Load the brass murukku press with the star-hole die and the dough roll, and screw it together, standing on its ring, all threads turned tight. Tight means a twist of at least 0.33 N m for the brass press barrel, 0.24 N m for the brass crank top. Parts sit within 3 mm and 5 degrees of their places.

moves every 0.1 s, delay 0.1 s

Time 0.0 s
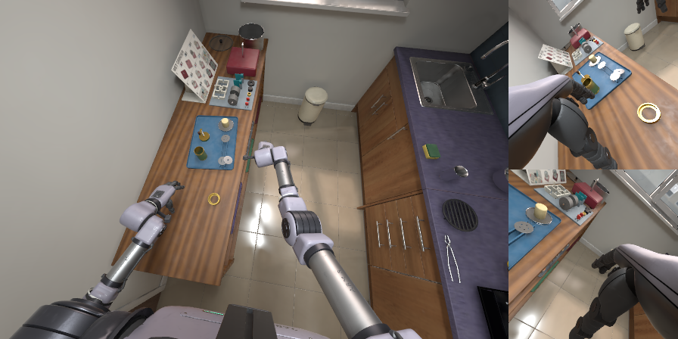C569 R509708351500600500515500599096t515488623i526605624m505606625r484606622l460602603e533629255 L411693289500600500485500401096t515512623i526395624m505394625r484394622l460398603e388630187

hold
B500499501
B499498505
B499496510
B498493515
B498490519
B497488525
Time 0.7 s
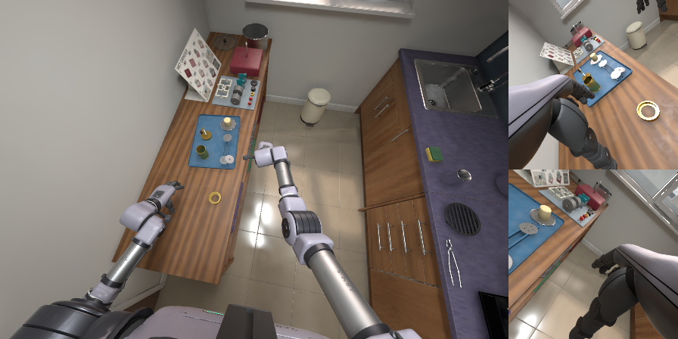C569 R508708351500600500514500599096t515488623i526605624m505606625r484606622l460602603e533629255 L411693287500600500486500401096t515512623i526395624m505394625r484394622l460398603e390630184

B497486529
B497484534
B496482539
B495480543
B495478546
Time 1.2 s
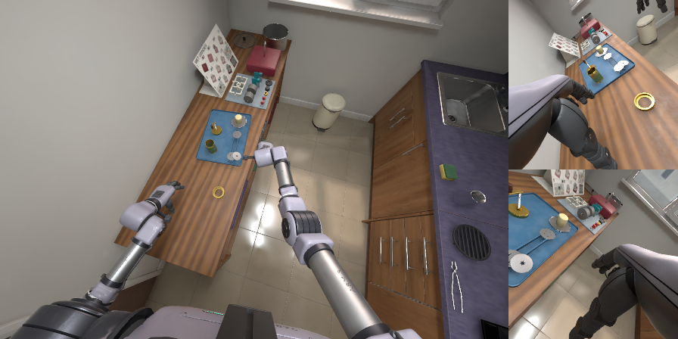C569 R509707353500600500513500599096t515488623i526605624m505606625r484606622l460602603e535627257 L412692288500600500487500401096t515512623i526395624m505394625r484394622l460398603e392628183

B495476550
B495473555
B495472559
B494470563
B494469565
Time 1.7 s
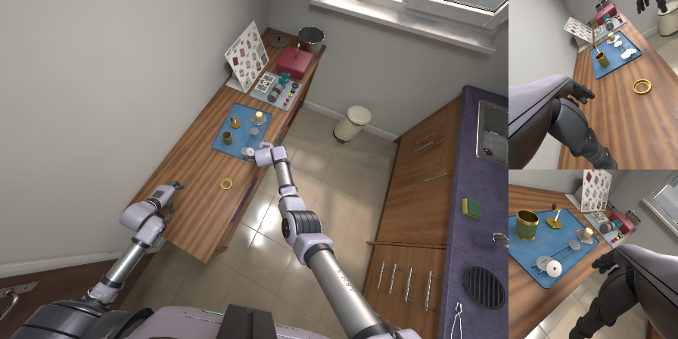C568 R506705351500600500511500599096t515488623i526605624m505606625r484606622l460602603e533625256 L410690285500600500488500401096t515512623i526395624m505394625r484394622l460398603e392626179

B494468568
B494466572
B493464574
B493463576
B493462579
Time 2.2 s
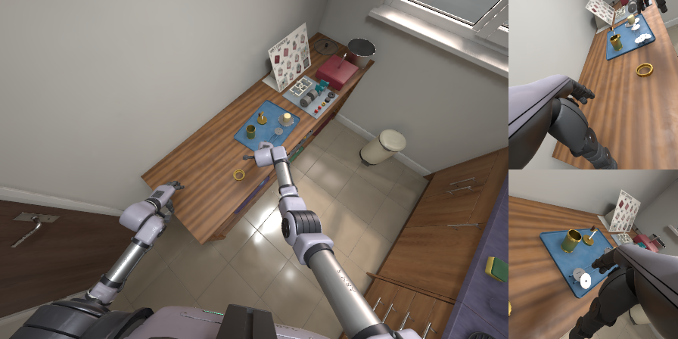C569 R503707353500600500510500600096t515488623i526605624m505606625r484606622l460602603e533627259 L409692285500600500490500401096t515512623i526395624m505394625r484394622l460398603e393628178

B494462580
B494461581
B493461581
B493460583
B493460584
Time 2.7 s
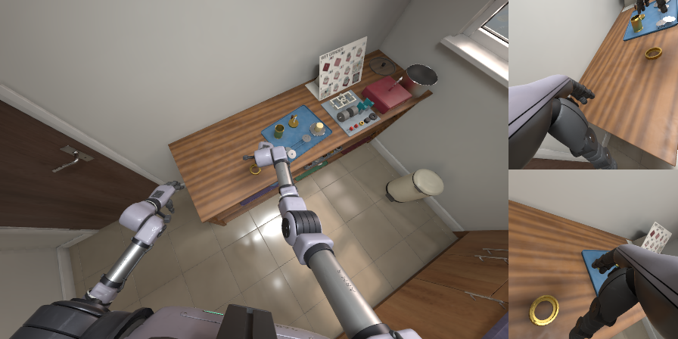C569 R503705352500600500510500600096t515488623i526605624m505606625r484606622l460602603e532626258 L409690284500600500490500401096t515512623i526395624m505394625r484394622l460398603e393626178

B493459587
B493459587
B493460584
B493459585
B493460583
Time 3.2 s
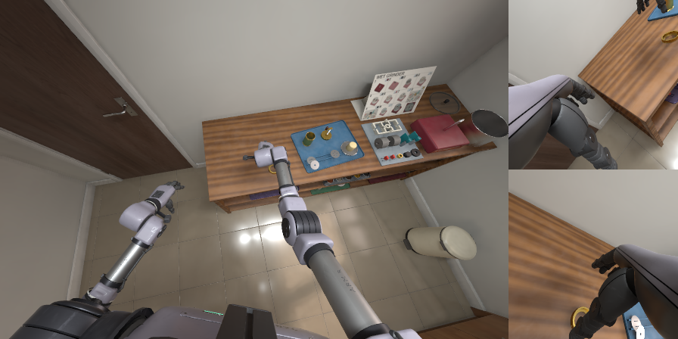C569 R506706354500600500509500600096t515488623i526605624m505606625r484606622l460602603e535627260 L411691286500600500490500400096t515512623i526395624m505394625r484394622l460398603e396627179

B493460584
B493461582
B493462579
B493463577
B493463578
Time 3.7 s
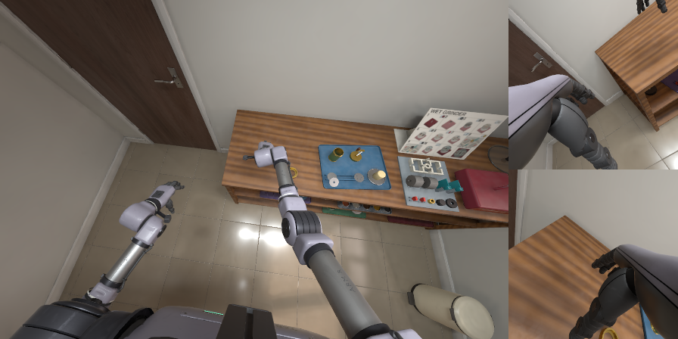C569 R504708350500600500509500600096t515488623i526605624m505606625r484606622l460602603e534629256 L410693281500600500490500400096t515512623i526395624m505394625r484394622l460398603e395629174

B494464575
B494466572
B494467569
B494469565
B494470564
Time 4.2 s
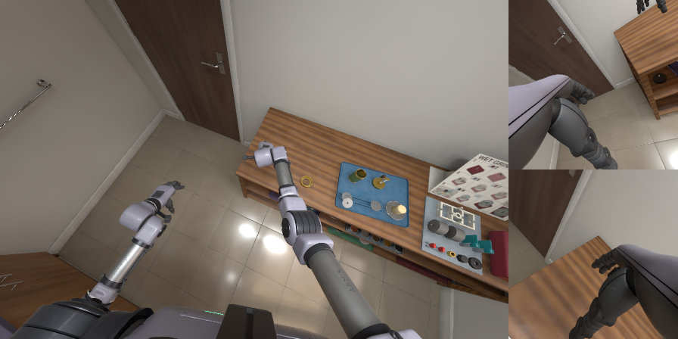C568 R504707354500600500510500599096t515488623i526605624m505606625r484606622l460602603e533627260 L409692287500600500490500401096t515512623i526395624m505394625r484394622l460398603e393628181

B494472559
B495473556
B495475552
B495477548
B495479545
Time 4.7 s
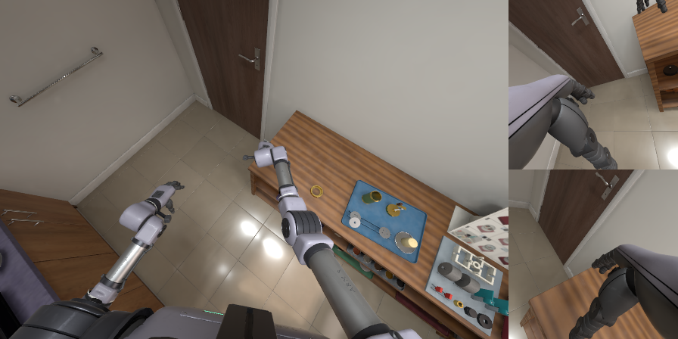C569 R507708353500600500512500599096t515488623i526605624m505606625r484606622l460602603e534628257 L411693287500600500488500401096t515512623i526395624m505394625r484394622l460398603e392629182

B496481540
B497484535
B497486530
B497488525
B498490521
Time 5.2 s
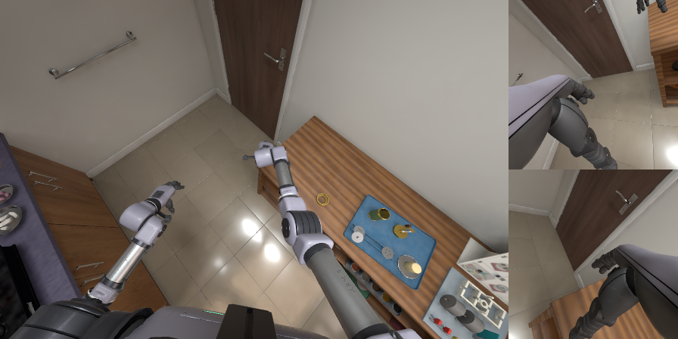C569 R509708351500600500514500599096t515488623i526605624m505606625r484606622l460602603e534628255 L411693287500600500486500401096t515512623i526395624m505394625r484394622l460398603e390629184

B498492516
B499495511
B499497506
hold
hold
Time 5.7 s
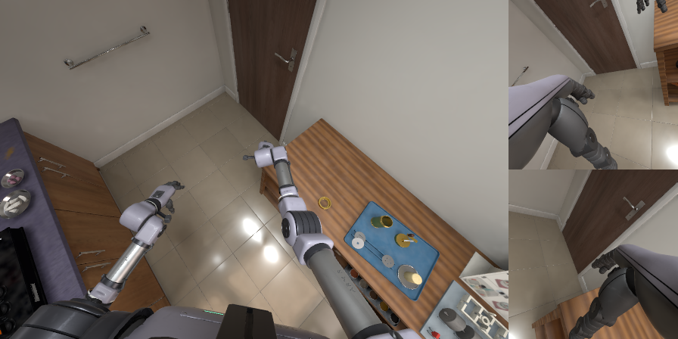C569 R510708351500600500516500599096t515488623i526605624m505606625r484606622l460602603e534628255 L412693289500600500484500401096t515512623i526395624m505394625r484394622l460398603e388629188

hold
hold
Rm500496500
Rm500476497r501484501l501495502
Rm500450480r504456492l506472506
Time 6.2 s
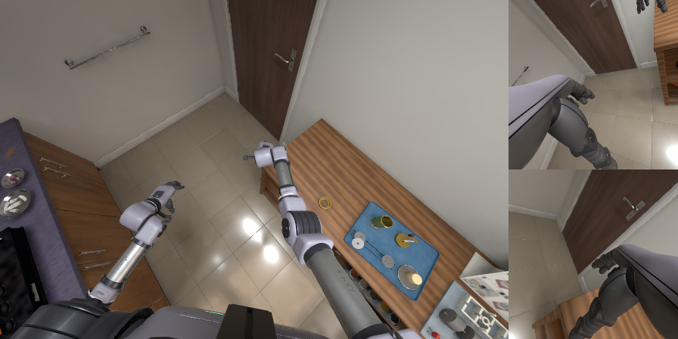C569 R511708351500600500516500599096t515488623i526605624m505603625r484605622l460602603e533628255 L412693289500600500484500401096t515512623i526395624m505394625r484394622l460398603e388629188

Ri500499500m500446456r505439464l512444490
Rm500468457r503455448l511444461
Rm500489475r501481459l505470454
Ri500501500l501494472
Rm500499495r500499494l500500491
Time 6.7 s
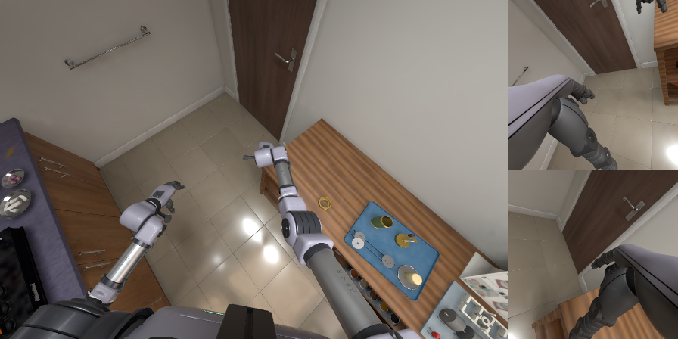C569 R511708351500600500516500599071t515488623i526604624m505544578r489540571l473537566e533628255 L412693289500600500484500401096t515512623i526395624m505394625r484394622l460398603e388629188

Rr500501496l500500496
R501500500l500500496
R503501501501501500500
R508502502503502499500
R512502503504503498500
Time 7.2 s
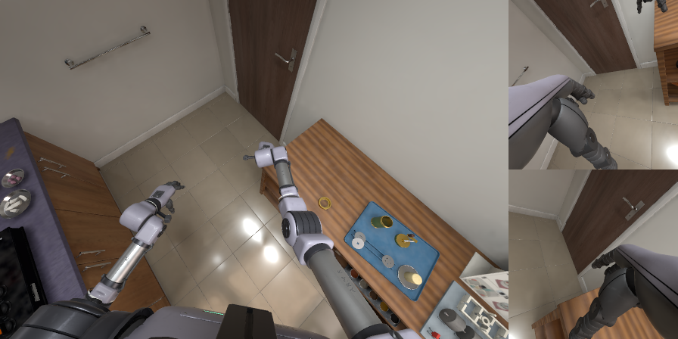C569 R512708351500600501517499599072t515488623i526605625m505544574r489540566l473537559e534629254 L412693289500600500484500401096t515512623i526395624m505394625r484394622l460398603e388629188

R516503504505504498500
R521503506507505498500
R525504505509506497500
R527504505510506496500
R531503505512505496500
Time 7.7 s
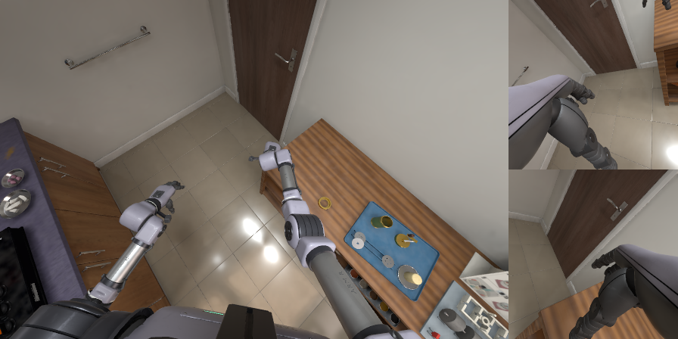C569 R523710354506599514526485596072t515488623i526605625m505544574r489540566l473537559e537632251 L412693289500600500484500401096t515512623i526395624m505394625r484394622l460398603e387629188

R533502505513504497500
R534502503514504497500
R534500502515503497500
R534498501515500497500
R534499497515498498500
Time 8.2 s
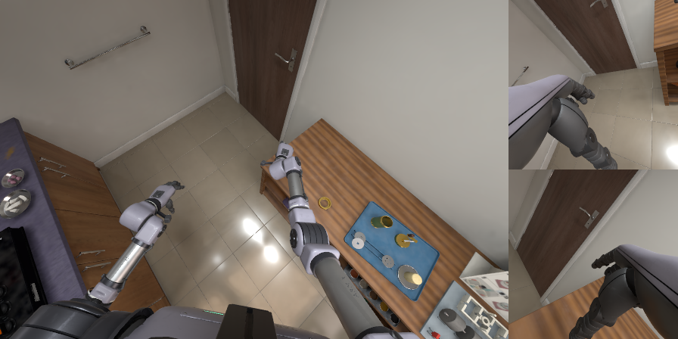C569 R542710357513591538530460586072t515488623i526605625m505544574r489540566l473537559e542638244 L412693289500600500484500401096t515512623i526395624m505394625r484394622l460398603e387629188

R532498494514496499500
R529499491512494499500
R531499487511491499500
R536500483508487499500e521512477
R541503477504485498500e526510476
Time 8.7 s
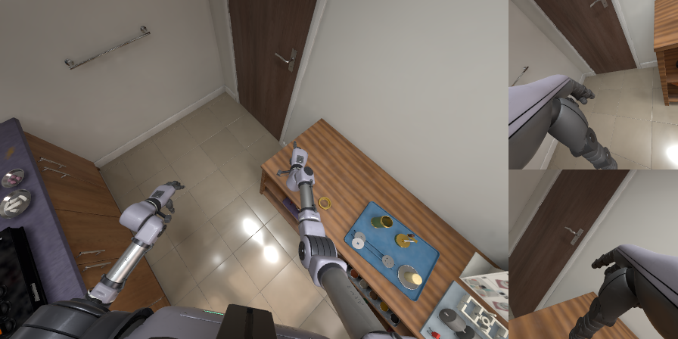C569 R559709353508580560518440578072t515488623i526605625m505544574r489540566l473537559e551645234 L412693289500600500484500401096t515512623i526395624m505394625r484394622l460398603e387629188

R541506471498484498500
R541510464492484499500
R544514457486485499500
R549516449481488497500
R554516443476493496500
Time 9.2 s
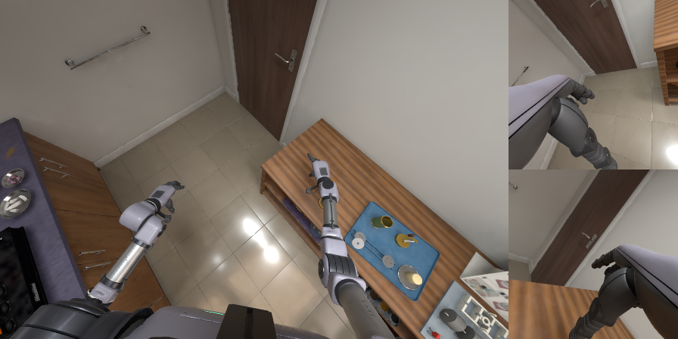C569 R582715333494587548492451587072t515488623i526605625m505544574r489540566l473537559e568648219 L412693289500600500484500401096t515512623i526395624m505394625r484394622l460398603e387629188

R562514435470498494500
R570507431467504491500
R575498429467511487500
R574489430469519486500
R546490446479525494500
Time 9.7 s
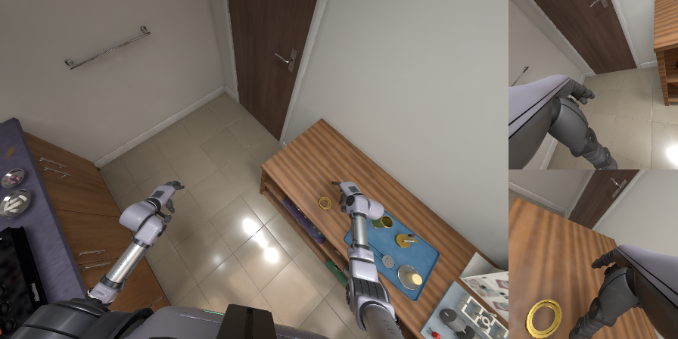C569 R620719293509599492497508600072t515488623i526605625m505544574r489540566l473537559e585645202 L412693289500600500484500401096t515512623i526395624m505394625r484394622l460398603e387629188

R515498463488530503500
R499503471493533508500
R497503473495534508500
R499502474496534506500
R500501476497533504500
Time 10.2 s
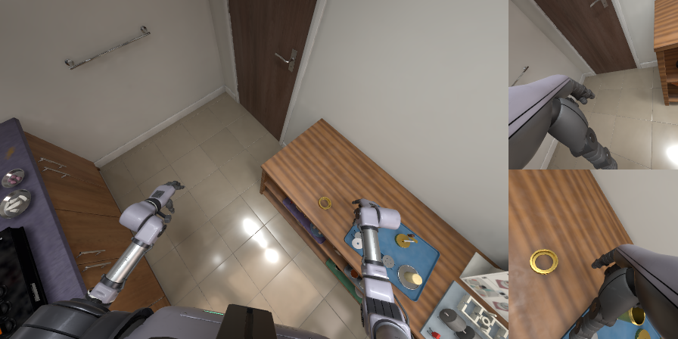C569 R627717272489596472550529582072t515488623i526605625m505544574r489540566l473537559e587644193 L412693289500600500484500401096t515512623i526395624m505394625r484394622l460398603e387629188

R502501476498534503500
R503500476499534501500
R504498477499533499500
R505497478500532498500
R506497479500531497500
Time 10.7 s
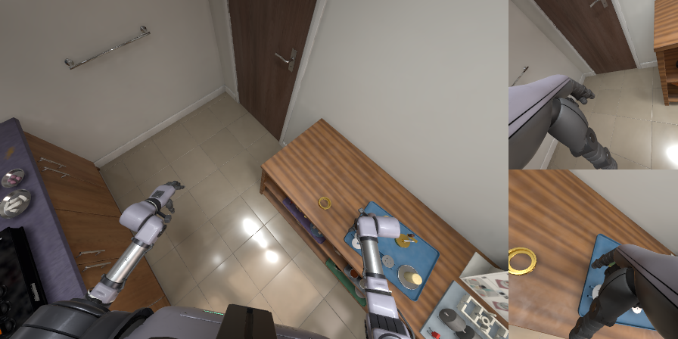C569 R627717260472595483588532536072t515488623i526605625m505544574r489540566l473537559e587643184 L412693289500600500484500401096t515512623i526395624m505394625r484394622l460398603e387629188

R506497479501530496500
R506496481502529495500
R507495481502528495500
R508495482502525494500
R508494483503524493500
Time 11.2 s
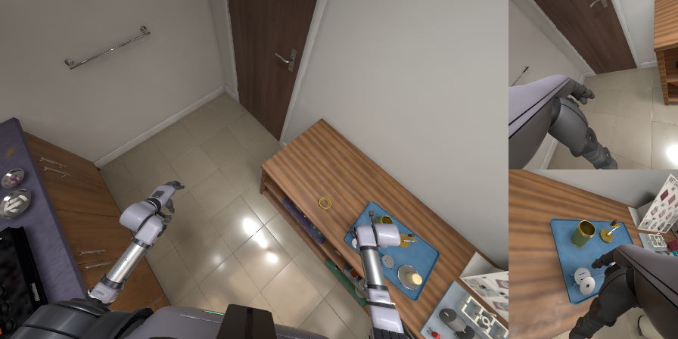C569 R631715249476597502596524484072t515488623i526605625m505544574r489540566l473537559e588641177 L412693289500600500484500401096t515512623i526395624m505394625r484394622l460398603e387629188

R507494483503523493500
R507494485503521493500
R507494485503520493500
R506493486504518493500
R506493487504516493500
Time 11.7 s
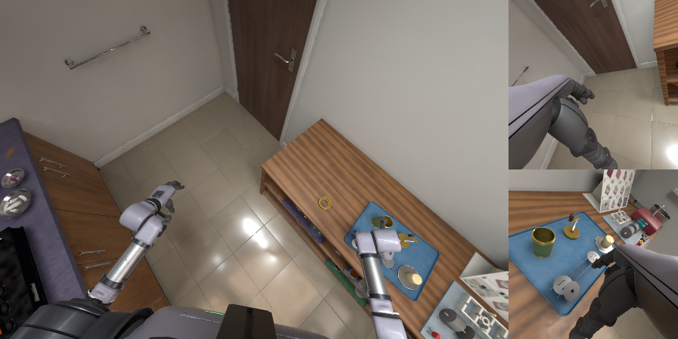C569 R636711241493599515584514447072t515488623i526605625m505544574r489540566l473537559e589639172 L412693289500600500484500401096t515512623i526395624m505394625r484394622l460398603e387629188

R505494488503514493500
R505494490502512494500
R504495492502511495500
R503496493502509495500
R502497494502507496500
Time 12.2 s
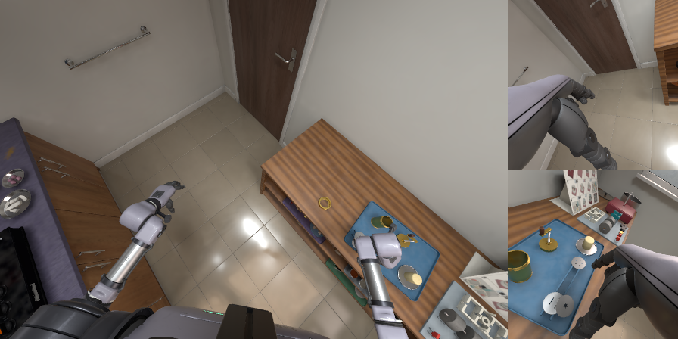C569 R639708235509598520570508429072t515488623i526605625m505544574r489540566l473537559e589638169 L412693289500600500484500401096t515512623i526395624m505394625r484394622l460398603e387629188

R502497495502506497500
R502498497501504498500
R501499498
hold
R500500500500500500500
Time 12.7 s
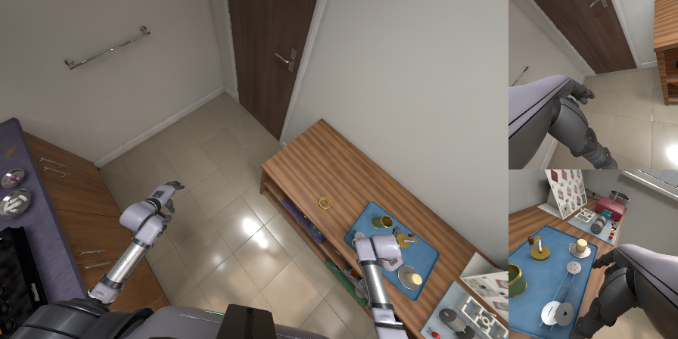C569 R640707234515597521565507424072t515488623i526605625m505544574r489540566l473537559e589638168 L412693289500600500484500401096t515512623i526395624m505394625r484394622l460398603e387629188

hold
hold
hold
R500503500e500503500 L500503500e500503500
R500509500e500509500 L500509500e500509500
R500516500e500516499 L500516500e500516500
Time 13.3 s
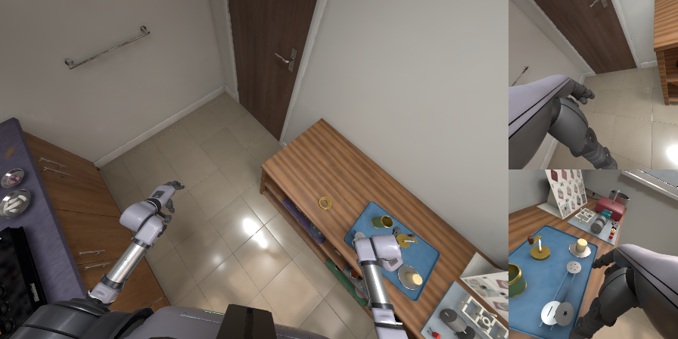C569 R639710233514597522565507424072t515488623i526605625m505544574r489540566l473537559e589641168 L411696287500600500484500401096t515512623i526395624m505394625r484394622l460398603e388632186

R500521500e499521500 L500521500e501521500
R500525500e497523501 L500526500e504524499
R500525500e498522501 L500525500e504523499
R500522500e499521500 L500522500e501521500
R500519500e500520500 L500519500e500520500
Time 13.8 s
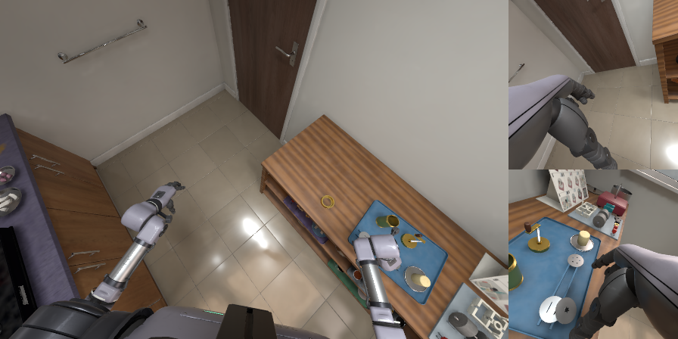C569 R638713234514597521565507424072t515488623i526605625m505544574r489540566l473537559e586644169 L409699288500600500484500401096t515512623i526395624m505394625r484394622l460398603e387635186

R500520500e500520500 L500520500e500520500
R500520500e500520500 L500519500e500520500
R500520500e500521500 L500520500e500521500
R500519500e501520500 L500519500e499520500
R500520500e500520500 L500520500e500520500
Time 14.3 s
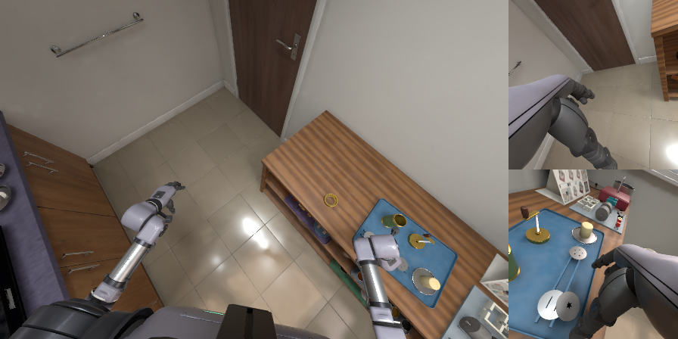C568 R642711237515597521565507424072t515488623i526605625m505544574r489540566l473537559e590641172 L413697292500600500484500401096t515512623i526395624m505394625r484394622l460398603e391632190

R500519500e500520500 L500519500e500520500
R500520500e500521500 L500521500e500521500
R500519500e501520499 L500519500e499520500
R500516500e502518498 L500515500e496517501
R500510500e503513498 L500509500e495512501
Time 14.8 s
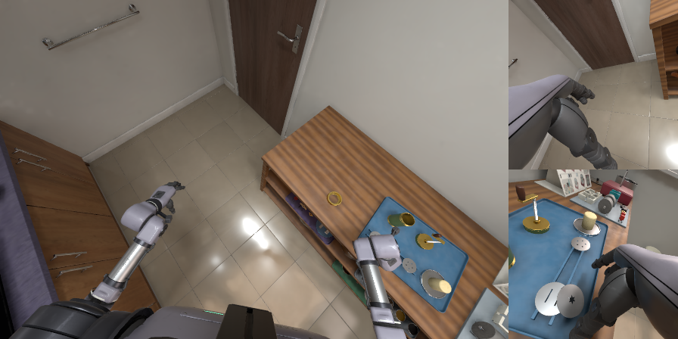C568 R638711237515597522565507424072t515488623i526605625m505544574r489540566l473537559e587642172 L410697292500600500484500401096t515512623i526395624m505394625r484394622l460398603e387633190

L500504500
hold
hold
hold
hold
R501507504t500502501i500498501
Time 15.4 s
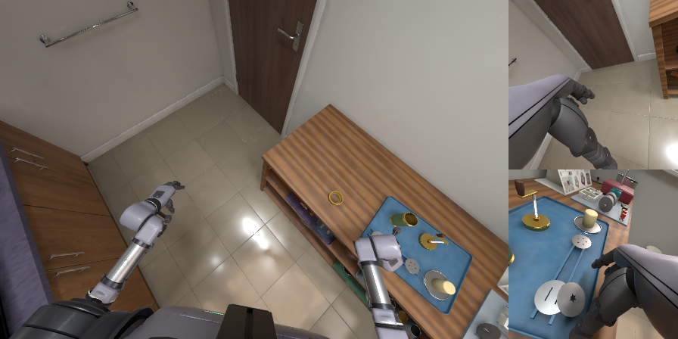C569 R641707235515597522565507424072t515488623i526605625m505544574r489540566l473537559e590638169 L412693289500600500484500401096t515512623i526395624m505394625r484394622l460398603e389629188

R503513507t500505501i499494501
R503517509500501500500t500509501i499491501
R504519507t500511501i499491500
R504516506t500511501i499491500
R503511504i500496500
